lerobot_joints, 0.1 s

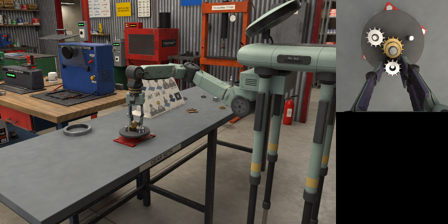R joints 8 111 -87 87 -70 94 -40, 660 333 920, 1 0 -100, 86 50 1, 38. Torso joints 584. Base. Camera -277 1337 1379, 57 -77 -29, -81 -59 0
{"j1.pos": 8.3, "j2.pos": 110.6, "j3.pos": -87.1, "j4.pos": 87.2, "j5.pos": -70.0, "j6.pos": 93.7, "j7.pos": -40.3, "grip.pos": 32, "t1.pos": 583.9, "forward.pos": 0.0, "left.pos": 0.0, "turn_left.pos": 0.0}

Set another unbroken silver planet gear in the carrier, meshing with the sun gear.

{"j1.pos": 8.4, "j2.pos": 110.2, "j3.pos": -87.4, "j4.pos": 87.6, "j5.pos": -70.2, "j6.pos": 93.4, "j7.pos": -40.1, "grip.pos": 24, "t1.pos": 583.9, "forward.pos": -0.3, "left.pos": 0.1, "turn_left.pos": 0.0}
